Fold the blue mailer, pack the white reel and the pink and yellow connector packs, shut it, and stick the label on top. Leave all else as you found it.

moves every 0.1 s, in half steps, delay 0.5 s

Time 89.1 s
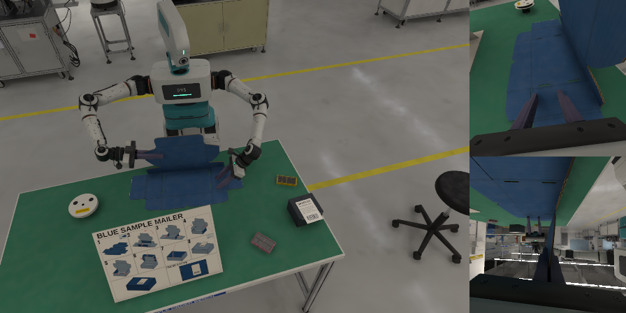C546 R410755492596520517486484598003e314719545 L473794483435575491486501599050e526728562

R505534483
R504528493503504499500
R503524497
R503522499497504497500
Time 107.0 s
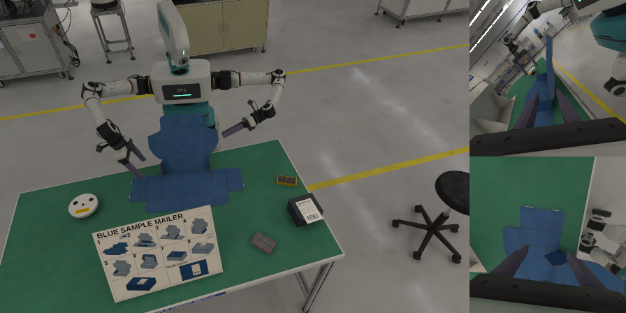C546 R384768483534594505487500599100e324701545 L479758533412536468491552585045e555732629

hold
hold
R499498502 L499500502
hold
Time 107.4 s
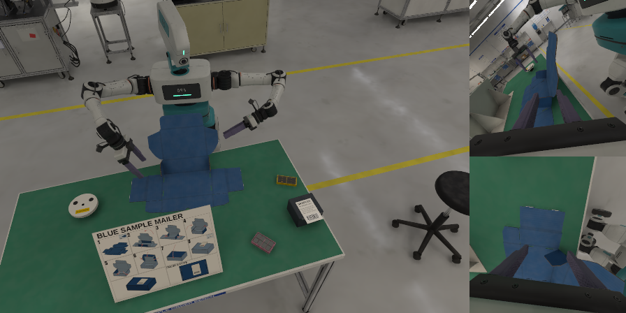C546 R385768484534594505487500599100e324701545 L481758532413539469491549587045e555732626

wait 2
B501500500
B509500501
B524500504
B539500507
B547500508
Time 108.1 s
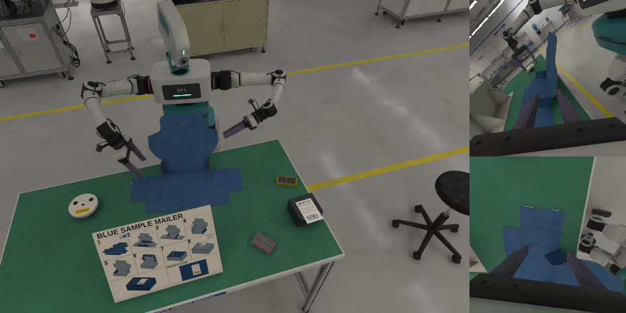C546 R384768484534594505487500599100e324701545 L481758532413539469491549587045e555732627

B545500507
B535500505
B519500503
L499498504
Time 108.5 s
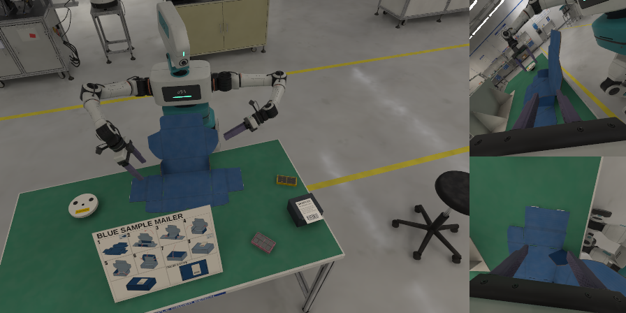C546 R386767477534594504486500599100e324701541 L482757526414539468490549587045e556732623

hold
hold
hold
hold
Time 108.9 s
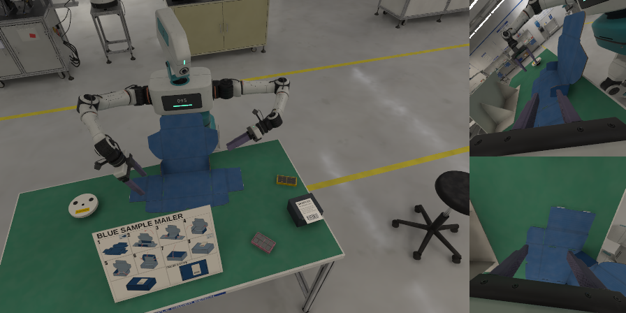C546 R392768458534594506484500599100e329701520 L486758509414539467489549587045e558732607

hold
R517506493500500506500 L488498479505500497500
R537516484500500513500 L473498454509498497500
R553528479501500517500 L458500434514496494500
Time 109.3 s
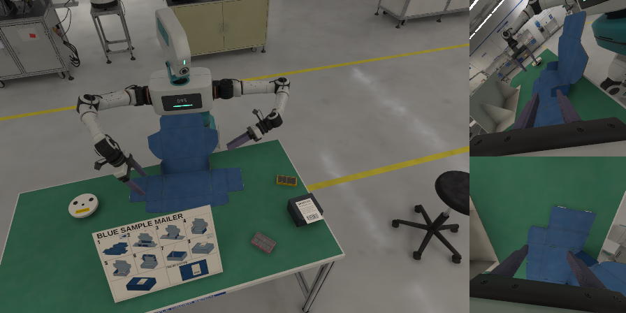C546 R392768459534594506484500599100e329701519 L486758510414539467488549586045e558732606

R559536479502500521500 L447502430519496493500
R561544482501500523500 L432514445519496493500
R561550486500500521500 L424528463520496492500
R559552487500500521500 L418534480518496491500e480488433
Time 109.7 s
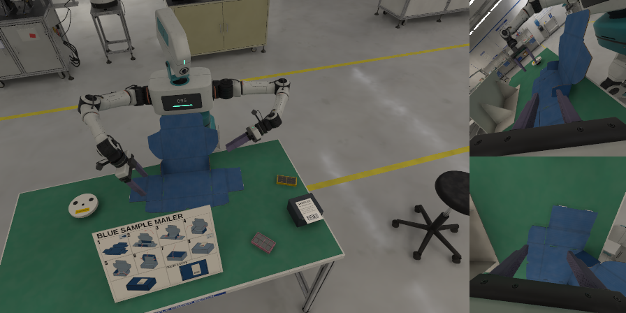C546 R394769458531595506484499599100e331701518 L484757507415541468489547588045e559732604

R555550486500500521500e602548484 L417538490517496493500e480486439
R549542491500500519500e590552493 L419542497516496495500
R538534493500500515500 L418542499517496493500
R520518496 L416540498517496493500
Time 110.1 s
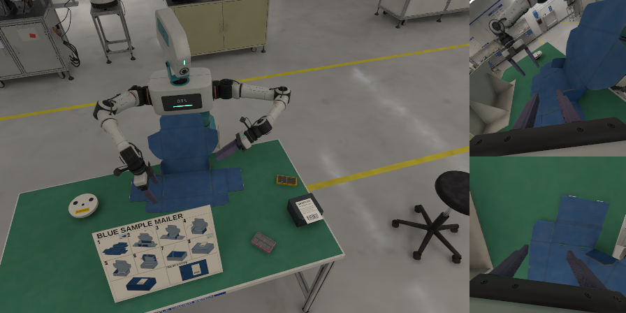C546 R407777454516599507484495599100e351703511 L472760494417549472489535593045e557732584

L417540497517496493500
L419540497517496493500
L419540497517496493500e448484433
L419542497516496495500e443482436
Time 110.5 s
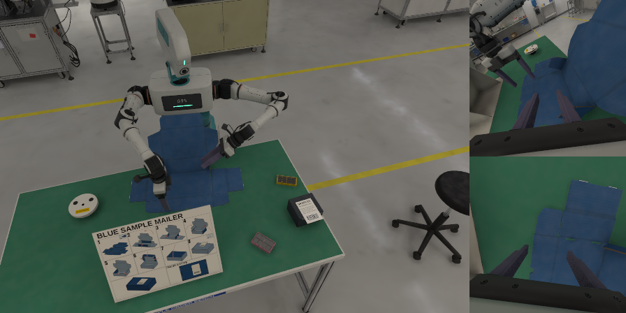C546 R418787451501600508485492599100e373713507 L453768492421557477488522597045e552729569

L422540496514496494500
L434542496510498495500
L451548497505500497500
L470548497
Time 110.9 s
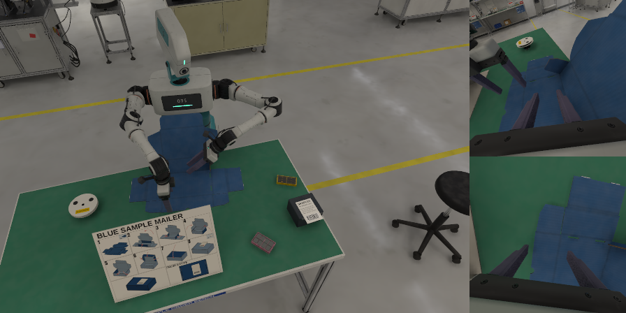C546 R420789451499600508485492599100e378716508 L435777491425564484487510599045e543727554

L486544498
L494538498
L498536499
L503542503
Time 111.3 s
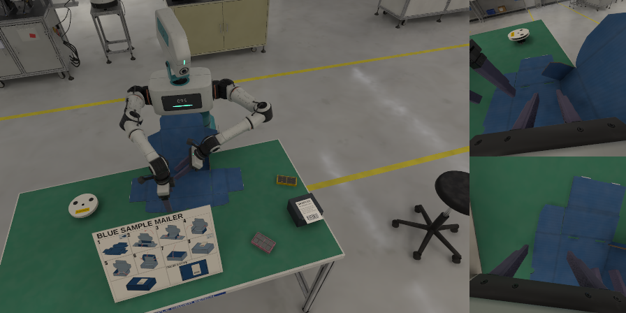C546 R420789451499600507485493599100e378716508 L419787490428568489485500599045e530725540

L506552506
L508554507
hold
hold
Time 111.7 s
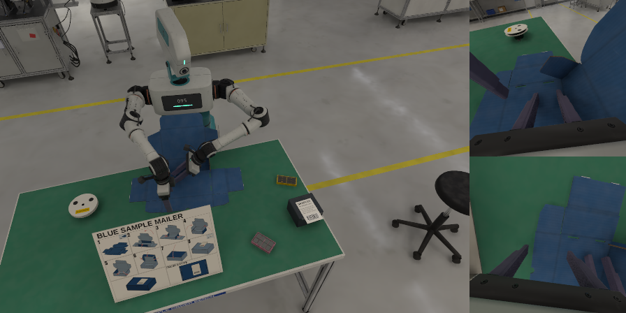C546 R420788451499600507485493599100e378715508 L415794489427567488485501599045e526730536

hold
hold
hold
R500504494
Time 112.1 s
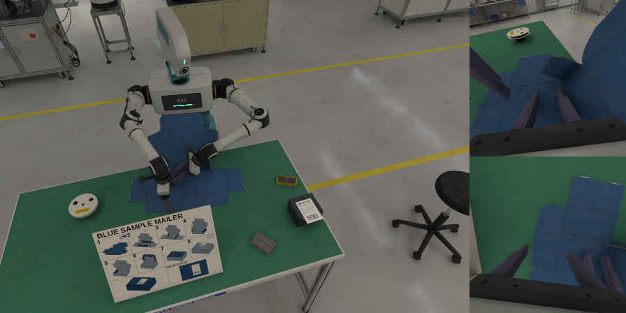C546 R420788451499600507485493599100e378715508 L415794488425564487484501599045e526732537

hold
hold
hold
R499522497
R499540497
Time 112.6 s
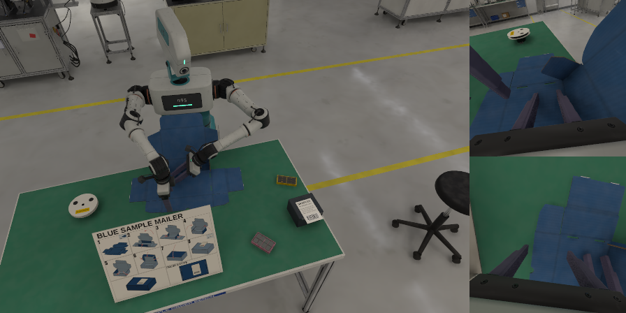C546 R420788451499600507485493599100e378716508 L415794488424564487484501599045e527733537

R498542499
R498532499
R498518508
R497508516
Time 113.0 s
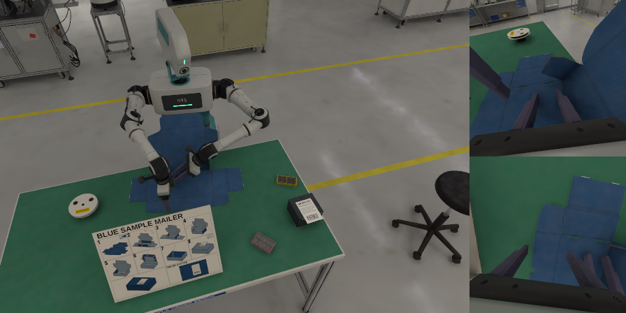C546 R420789451499600507485493599100e378716508 L415794488424564488484501599045e527733537

R495508522
R496506524504500501500
R496496518
R498482520
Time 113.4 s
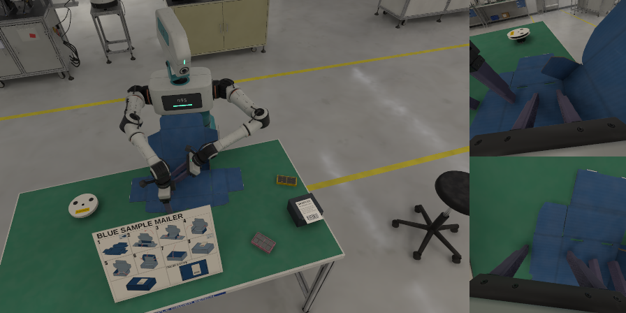C546 R420796452499600506485494599100e377719507 L415794489424564488484501599045e527733537

R496468524
R497462530
R496464539
R496468545508498502507
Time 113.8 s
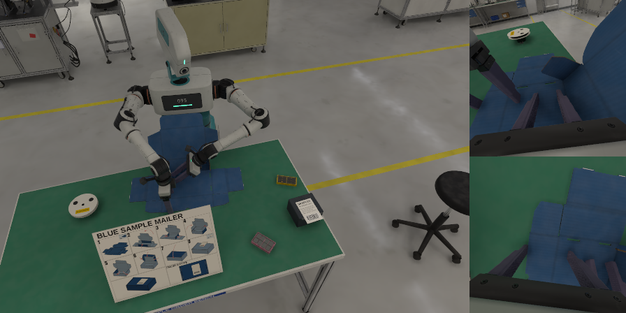C546 R419796454500600504485496599103e372714507 L415794488424564487484501599045e527733537

R494474551
R493482554
R492492558
R493500561
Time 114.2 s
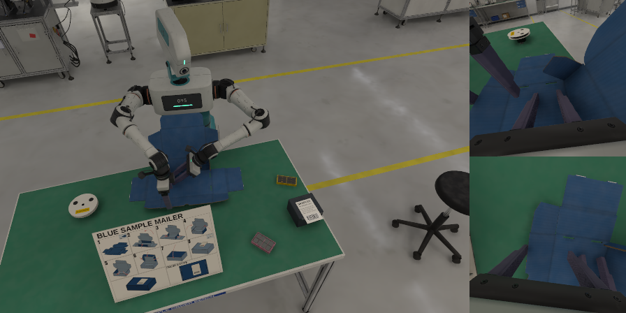C546 R418788457500600504486496599103e369709508 L415794488424564487484501599045e527733537

R493508563
R491518560
R492528556
R492538552
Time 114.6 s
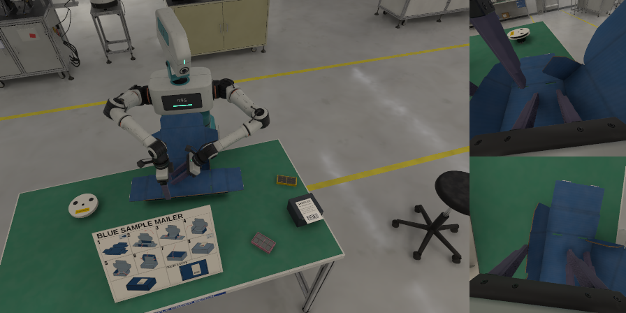C546 R417780464499600502486498599102e363701511 L415794488424564488484501599045e527733537

R494550546e494506498
R495556536512498502500e500512494
R497548516
R499530496
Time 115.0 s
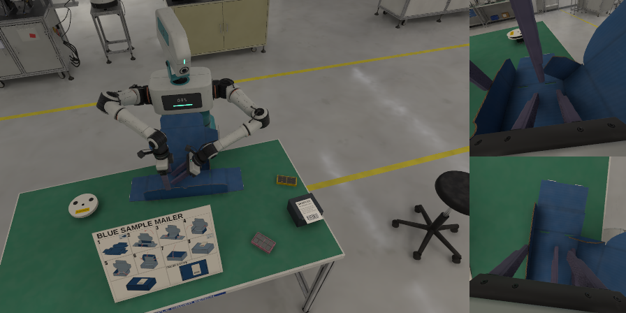C546 R416778475500600502486498599100e356695514 L415794489424564488484501599045e527733537

R501500490
R502486480
R505480464
R507482452
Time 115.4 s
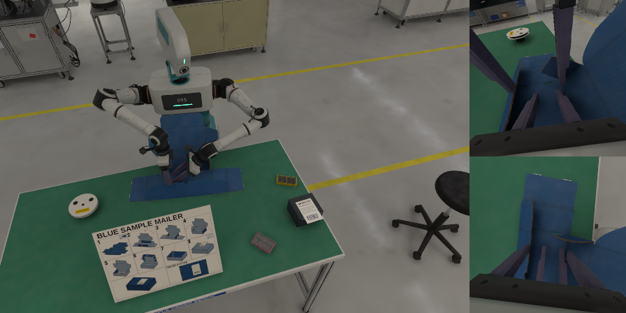C546 R415784484500600503485497599100e352693516 L415794489424564487484501599045e527733537

R508492444
R509500440
R510498442
R506490447501500498484
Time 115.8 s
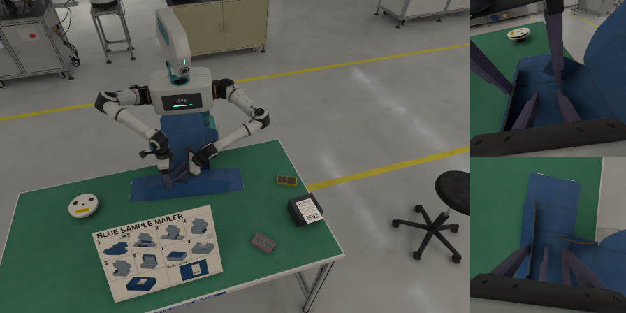C546 R415782481499600506485494599100e354695514 L415794488424564487484501599045e527733537

R494476448500500485500
R482468446501502471460
R470476442501502465460
R466490443501502463460
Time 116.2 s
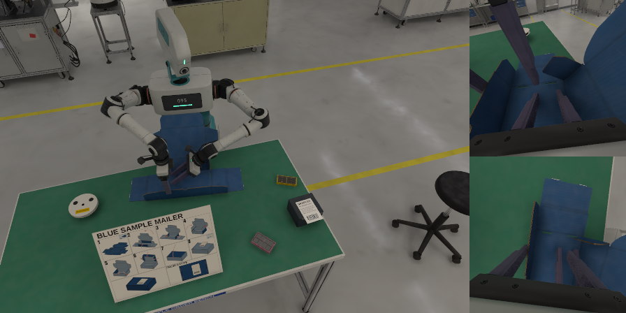C546 R417780469499600507485492599100e360699512 L415794488424564487484501599045e527733537

R464502442503502463460
R460508441503502463460
R460518447501502465460
R465528457501502465460
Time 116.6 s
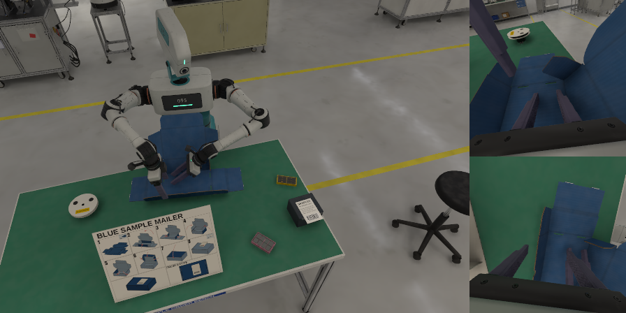C546 R415774458513599508484494599095e360703510 L415794488424564487484501599045e527733537

R474544475501500465460
R481558488503500465478
R487556496503502470500
R490546497501502477500
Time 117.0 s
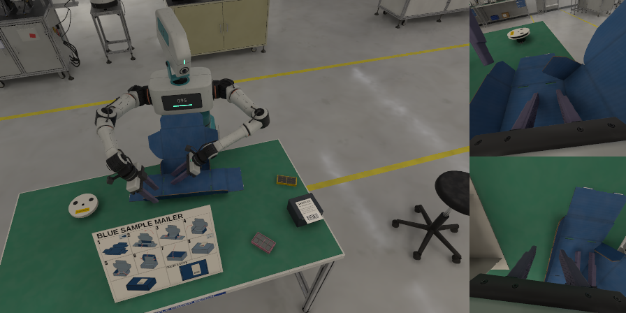C546 R406774446540591510484496599055e349712508 L415794488424564487484501599045e527733537

R496528499500502487500
hold
hold
hold
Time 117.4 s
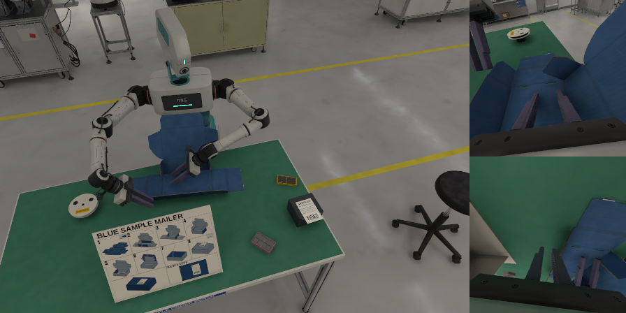C546 R401783442562577511484499599020e342725507 L415794488424564487484501599045e527733537

hold
hold
hold
R501506498
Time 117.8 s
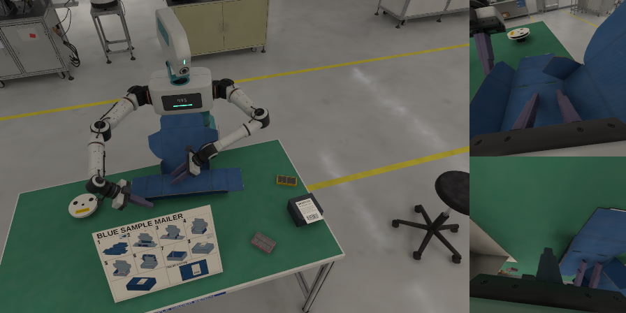C546 R400787443569572510485501599000e337731508 L415794488424564487484501599045e527733537

hold
R499506496
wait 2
R500514515502500501511
R500522532502500501534
R499518537
R500510540500500500540
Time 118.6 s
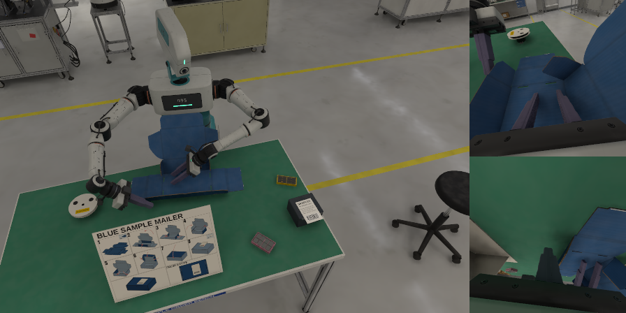C546 R400788443569572510485501599000e337731508 L415794488424564488484501599045e527733537

R507512542500500500528
R515506538501500498511e470486516
R533504529
R553504519
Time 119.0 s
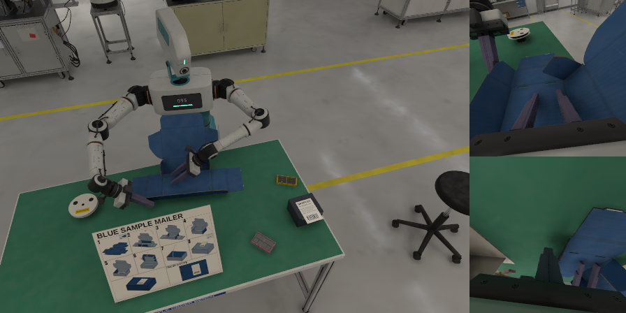C546 R400790446568572510485500599009e333731510 L415794488424564488484501599045e527733537

R561504511
R559502506502500501476
R537502503
R512502502500500500460
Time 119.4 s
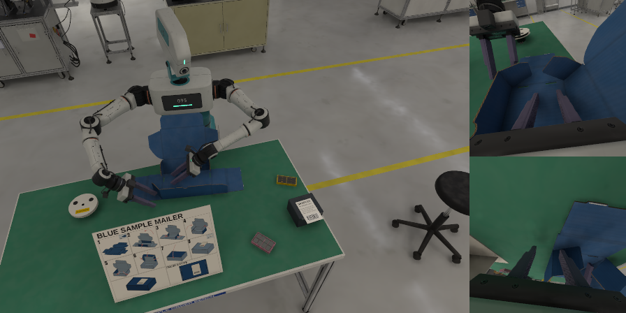C546 R402791455569572509486501599060e323728515 L415794488424564488484501599045e527733537

R499504502500500500460
R497506503500500500490
R498506499501500498482
hold
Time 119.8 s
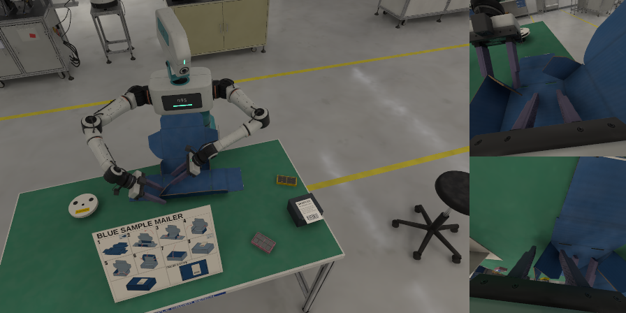C546 R414791459569572510485500599060e327727513 L415794488424564488484501599045e527733537

hold
R501502496500500500465
hold
hold
